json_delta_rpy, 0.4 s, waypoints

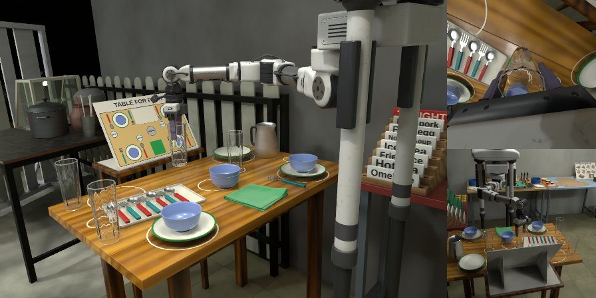R 846 95 928, 1 0 -100, 62 -79 1, 67. Base. Camera -231 838 1216, 71 -65 -27, -68 -73 -5

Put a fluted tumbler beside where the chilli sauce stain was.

{"arm": {"position": {"x": -110.9, "y": -107.7, "z": 35.8}, "rotation": {"roll": -0.2, "pitch": 0.6, "yaw": -15.7}, "grip": 0.52}, "base": {"forward": 0.0, "left": 0.1, "turn_left": 0.0}}
